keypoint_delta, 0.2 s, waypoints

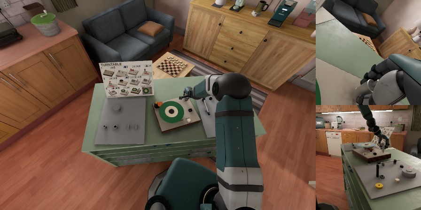R 211 805 569, 0 100 0, 3 0 100, 16, tips 15 29 124, 24 61 125, 7 60 125. Base. Head 32 58. Camera 903, 0 85 53, 100 0 0

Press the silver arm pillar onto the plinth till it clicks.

R498502500501499514500499484t501513497i499494498m500495498 B500500500 E501500
